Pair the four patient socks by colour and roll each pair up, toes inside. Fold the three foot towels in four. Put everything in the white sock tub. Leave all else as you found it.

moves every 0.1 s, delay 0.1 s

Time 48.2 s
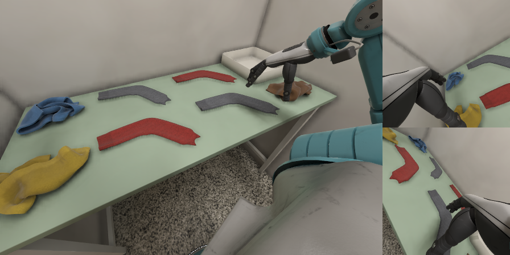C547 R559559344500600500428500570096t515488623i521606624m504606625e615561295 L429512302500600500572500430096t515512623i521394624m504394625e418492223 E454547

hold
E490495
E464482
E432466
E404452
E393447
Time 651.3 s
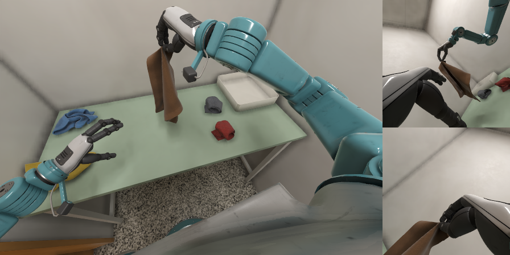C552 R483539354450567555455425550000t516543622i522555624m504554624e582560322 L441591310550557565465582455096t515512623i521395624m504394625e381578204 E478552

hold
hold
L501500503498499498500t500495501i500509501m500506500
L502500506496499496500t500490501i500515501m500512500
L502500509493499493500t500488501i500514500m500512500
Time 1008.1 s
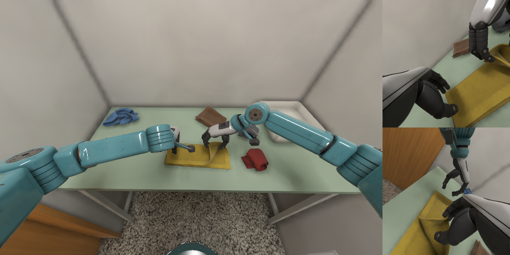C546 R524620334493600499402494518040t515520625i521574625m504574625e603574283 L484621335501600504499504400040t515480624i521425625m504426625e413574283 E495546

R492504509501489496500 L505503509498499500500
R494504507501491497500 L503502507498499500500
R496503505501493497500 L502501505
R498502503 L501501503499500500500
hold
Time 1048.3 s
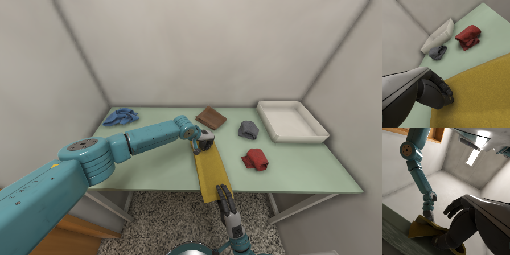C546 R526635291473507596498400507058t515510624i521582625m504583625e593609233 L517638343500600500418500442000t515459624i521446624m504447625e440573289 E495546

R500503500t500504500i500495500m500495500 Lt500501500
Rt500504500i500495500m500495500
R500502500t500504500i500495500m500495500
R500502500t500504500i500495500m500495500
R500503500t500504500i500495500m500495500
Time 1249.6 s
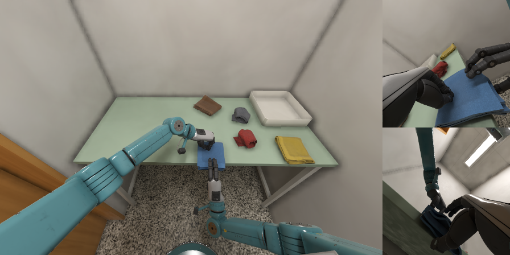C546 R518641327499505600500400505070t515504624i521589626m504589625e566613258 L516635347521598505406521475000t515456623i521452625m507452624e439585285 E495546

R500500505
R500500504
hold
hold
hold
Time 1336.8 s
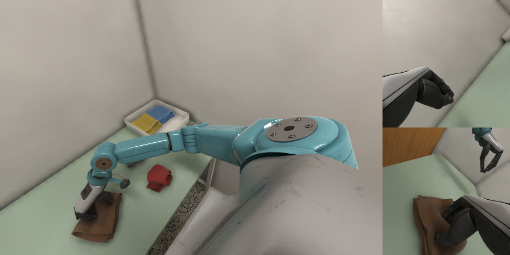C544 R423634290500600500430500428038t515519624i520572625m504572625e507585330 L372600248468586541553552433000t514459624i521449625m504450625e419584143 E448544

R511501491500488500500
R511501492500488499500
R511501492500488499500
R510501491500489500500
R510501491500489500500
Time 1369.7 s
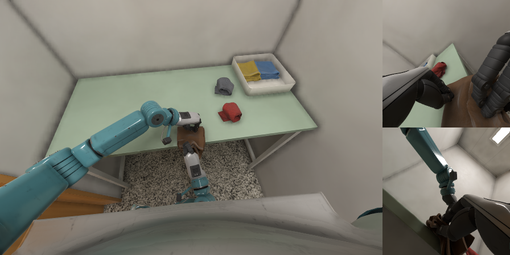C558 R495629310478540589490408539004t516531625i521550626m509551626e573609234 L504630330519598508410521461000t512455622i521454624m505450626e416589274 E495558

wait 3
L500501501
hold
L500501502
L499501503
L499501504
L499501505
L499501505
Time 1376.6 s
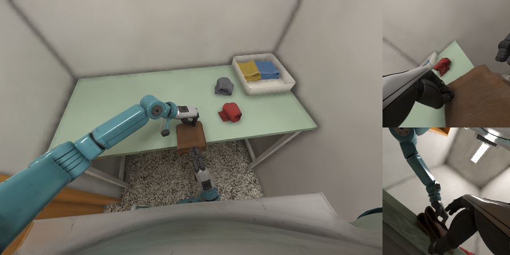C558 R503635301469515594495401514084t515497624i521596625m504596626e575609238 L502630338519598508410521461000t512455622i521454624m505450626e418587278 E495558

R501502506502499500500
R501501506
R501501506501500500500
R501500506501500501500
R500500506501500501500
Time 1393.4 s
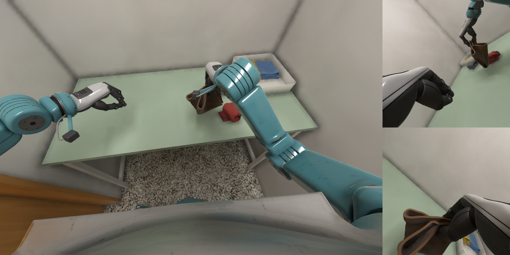C558 R517585350497596529491471595004t514529625i521547625m504549626e570594285 L439590332527588538449547428000t513457623i522450626m504450626e371562238 E495558

R515490512498501499500
R515491511 Lt501499500
R513492509499501500500
R510495506
R506497503
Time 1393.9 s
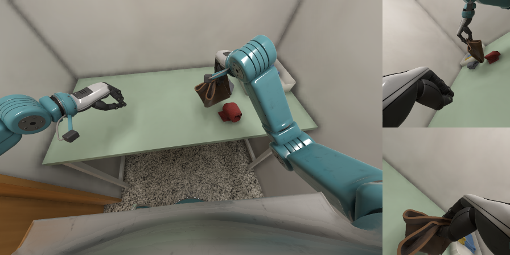C558 R525580355498597526492474596004t514529625i521547625m504549626e572590289 L439590332527588538449547428000t513458623i522450626m504450626e371562238 E495558

hold
hold
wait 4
Li500502499 B501500500
B508498500
R500500501 B522495500
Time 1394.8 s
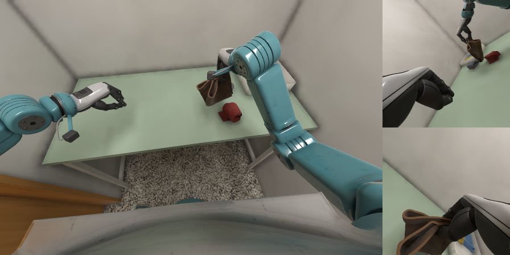C558 R526580356498597526493474596004t514529625i521547625m504549626e573589289 L439590332527588538449547428000t513458623i522450626m504450626e371562238 E495558

B536491500
B547488499
B553487499
B553488500
B547489500
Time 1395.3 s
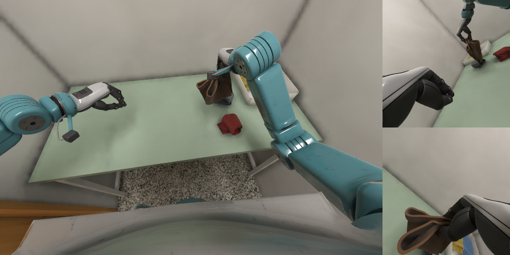C558 R524581358498597526493474596004t514529625i521547625m504549626e570591291 L436592334527588538448547428000t513458623i523450625m504450626e367564240 E495558

B537491500
B523494500
B509498500
hold
hold
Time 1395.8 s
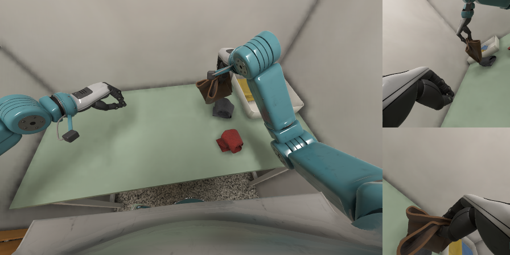C559 R526580355498597526493474596004t514529625i521547625m504549626e572589288 L439590331527589538449546428000t513458623i523450625m504450626e370562237 E495558

hold
hold
hold
hold
hold
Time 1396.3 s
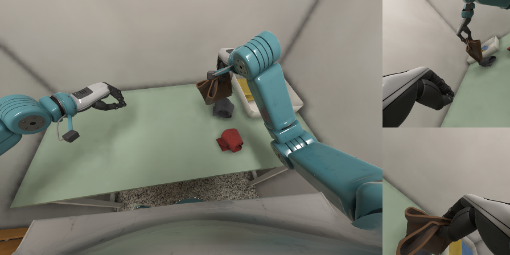C558 R527581355498597526492474596004t514529625i521547625m504549626e573591288 L439592331527588538449547428000t513458623i523450625m504450626e371564237 E495558

hold
hold
hold
hold
hold
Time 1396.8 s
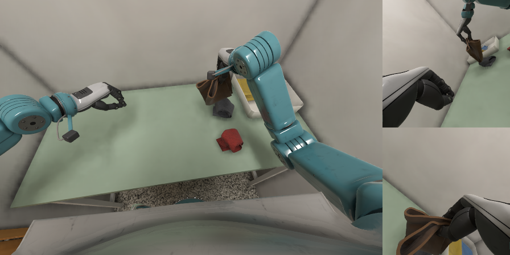C558 R527581355498597526492474596004t514529625i521547625m504549626e573591288 L439591331527588538449547428000t513458623i523450625m504450626e371564237 E495558

hold
hold
hold
hold
hold
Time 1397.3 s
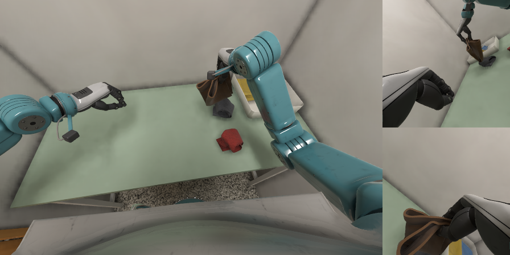C558 R527581355498597526492474596004t514529625i521547625m504549626e573591288 L439591331527588538449547428000t513458623i523450625m504450626e371564237 E495558

hold
hold
hold
hold
hold
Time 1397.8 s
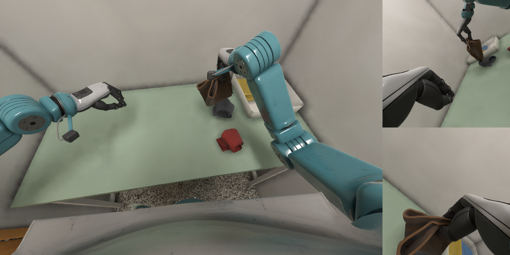C558 R527581355498597526492474596004t514529625i521548625m504549626e573591288 L439591331527588538449547428000t513458623i523450625m504450626e371564237 E495558

hold
hold
hold
hold
hold
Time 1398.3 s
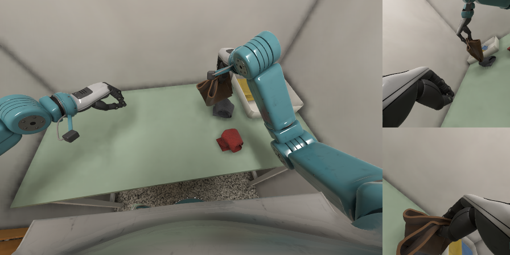C558 R527581355498597526492474596004t514529625i521548625m504549626e573591288 L439592331527588538449547428000t513458623i523450625m504450626e371564237 E495558

hold
hold
hold
hold
hold
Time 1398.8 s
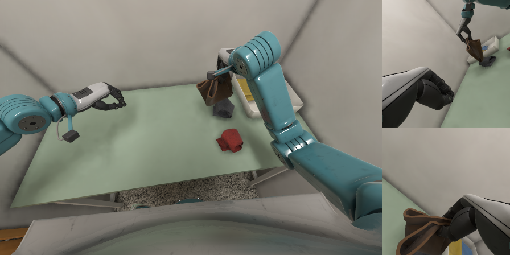C558 R527581355498597526492474596004t514529625i521548625m504549626e573591288 L439591331527588538449547428000t513458623i523450625m504450626e371564237 E495558

hold
hold
hold
hold
R503500502
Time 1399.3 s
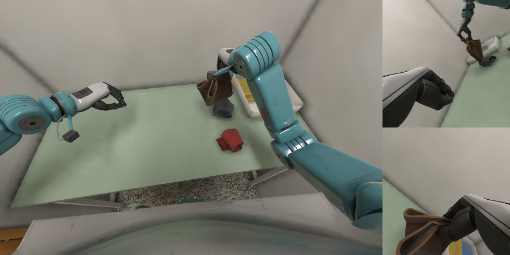C558 R527581355498597526492474596004t514529625i521548625m504549626e573591288 L439591331527588538449547428000t513458623i523450625m504450626e371564237 E495558

R507499504
R512498507500500501500
R516498510
R519498512500501502500
R521498513
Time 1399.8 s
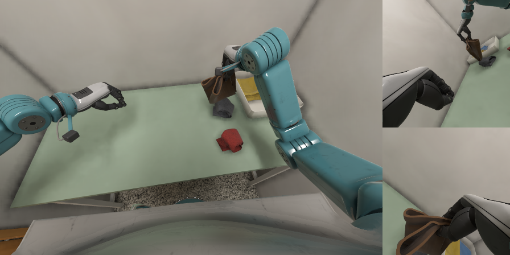C558 R532580359497597526493474596004t514529625i521548625m504549626e576590288 L439591331527588538449547428000t513458623i523450625m504450626e371564237 E495558

R521498514
R521498514501500502500
R520499514
R520500515501501502500
R520499515
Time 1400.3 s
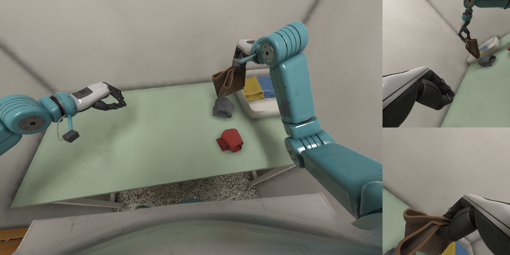C558 R543580366494596527494473596004t514529625i521548625m504549626e582588288 L439591331527588538449547428000t513458623i523450625m504450626e371564237 E495558

R519499515501501501500
R519499515501501501500
R519500516501501502500
R519500516501500502500
R519500516501500501500
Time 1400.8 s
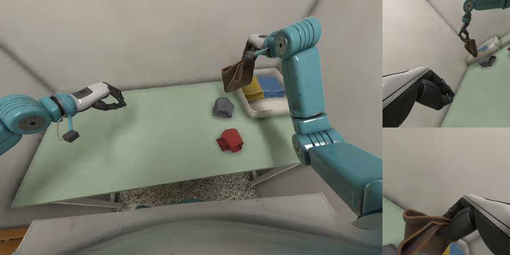C558 R553579375492595528497471596004t514529625i521548625m504549626e586586288 L439592331527588538449547428000t513458623i523450625m504450626e371564237 E495558

R518499516501501501500
R517500516501501502500
R517500516501501502500
R518500517501501502500
R518500517
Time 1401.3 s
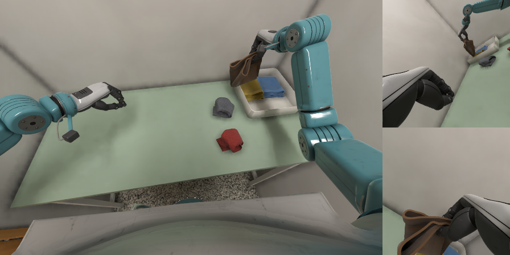C558 R562579383489595530498470595004t514529625i521548625m504549626e588583290 L439591331527588538449547428000t513458623i523450625m504450626e371564237 E495558

R519501518502501501500
R519501519502501502500
R520501520502501502500
R519502521502501502500
R518503521503501502500
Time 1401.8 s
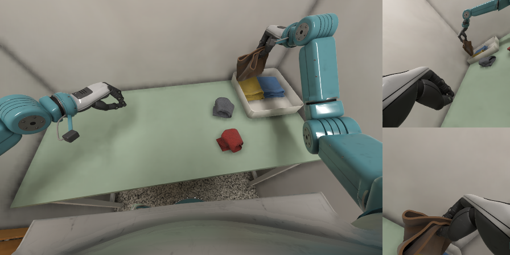C558 R572580394487594533501467594004t514529625i521548625m504549626e590579293 L439591331527588538449547428000t513458623i523450625m504450626e371564237 E495558

R516504520502501502500 Li500501500
R515504519502501502500
R512505518502501501500
R509506516502501501500 Li499502499
R505508514502500500500
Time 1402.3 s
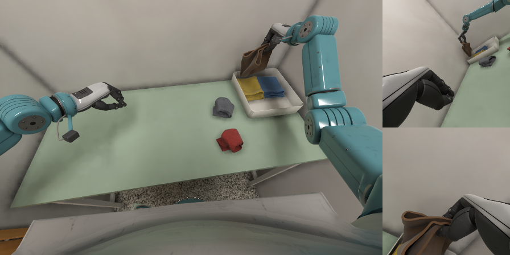C558 R580582404484592536503464593004t514529625i521548625m504549626e589574297 L439591331527588538449547428000t514458623i523450626m504450626e371564237 E495558

R503511512502500500500
R502515510
R501519508501500500500
R500517506
R499512504501500500500
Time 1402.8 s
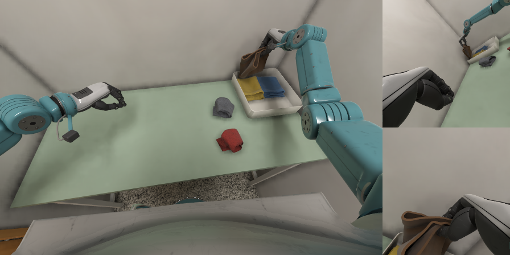C558 R581590410484591538503462592004t514529625i521548625m504549626e586572299 L439592331527588538449547428000t514458623i522450625m504450626e371564237 E495558

R500506502
hold
hold
hold
Li500501500
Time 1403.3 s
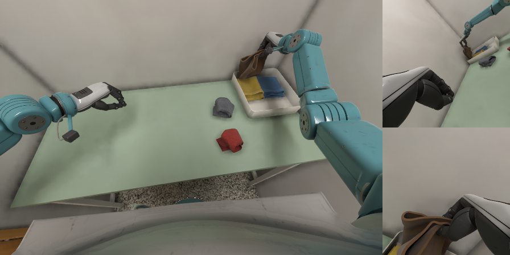C558 R581592411484591539503461592004t514529625i521548625m504550626e585572299 L439591331527588538449547428000t514458623i522450625m504450626e371564237 E495558

hold
R500501500
R500503500
R501506499501500500500
R502508499 Li499502499
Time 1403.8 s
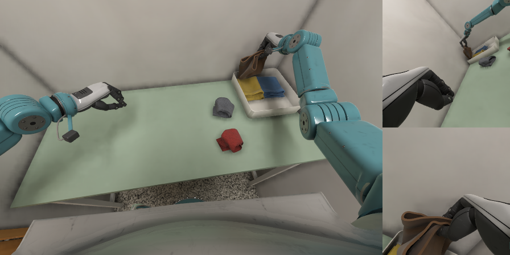C558 R581593411484591539503461592004t514529625i521548625m504550626e585572299 L439591331527588538449547428000t514458623i523450626m504450626e371564237 E495558

R502510499501501500500
R502510499502501500500
R502510498502500500500
R502509497502500500500
R502508495502500500500
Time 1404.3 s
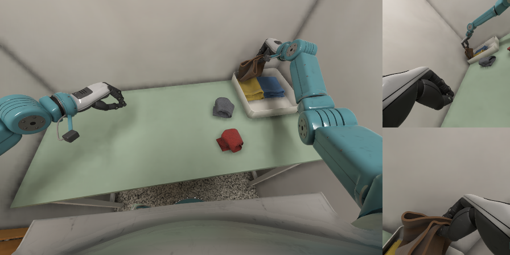C558 R582598410484589542504458591004t514529625i521548625m504550626e586575297 L439592331527588538449547428000t514458623i522450625m504450626e371564237 E495558

R503508492502499500500
R503507490
R503507489501499500500
R502507489501499500500
R503507490502499500500
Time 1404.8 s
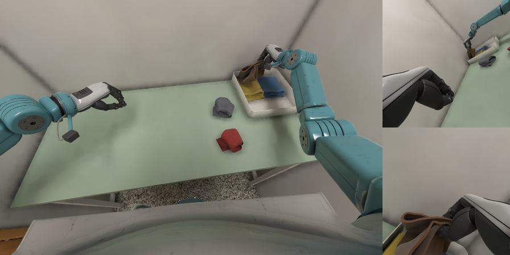C558 R584602405484588544503455589004t514529625i521548625m504550626e588581292 L439591331527588538449547428000t514458623i522450625m504450626e371564237 E495558

R503507491502499499500
R503507492
R502507491501499499500
R502508491
R502508491501499499500
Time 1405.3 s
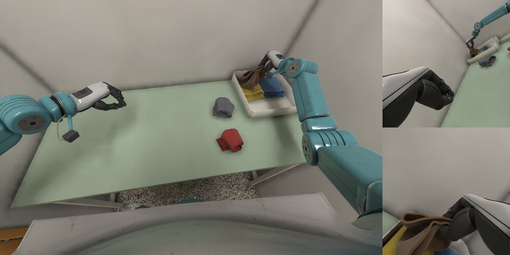C558 R585605401485587547500453588004t514529625i522548625m504550626e591585287 L439592331527588538449547428000t514458623i522450625m504450626e371564237 E495558

R502506493
R502504494501500499500
R501504495
Li500501500
R500501499
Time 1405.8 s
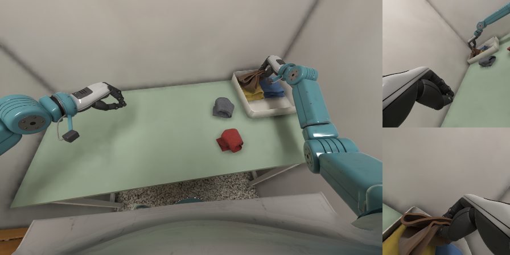C558 R586608397486587548499452588004t514529625i522548625m504550626e592588282 L439591331527588538449547428000t514458623i522450626m504450626e371564237 E495558

R500501500
Li500502499
hold
hold
hold
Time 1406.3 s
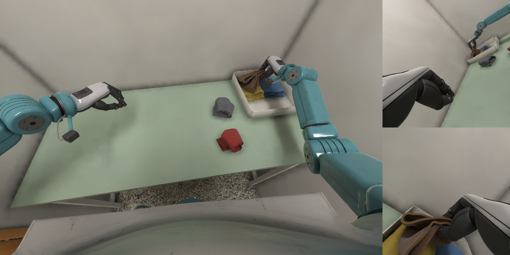C558 R586608397486587548499452588004t514529625i522548625m504550626e592588282 L439592331527588538449547428000t514458623i523450625m504450626e371564237 E495558

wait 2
R499501499501502500500
R497502499501504499500
R495503498501507499500
R494502497502509500500
R495505495502510500500
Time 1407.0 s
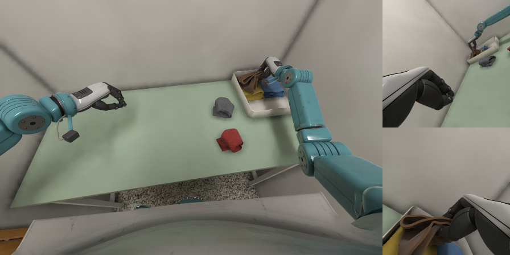C558 R585609397490586550506451587004t514530625i522548625m504550627e589591281 L439592331527588538449547428000t514458623i523450625m504450626e371564237 E495558

R495505495503510500500
R496507495503510499500
R497507495503508499500
R498507495503506499500
R499506495503505499500 Li499502500
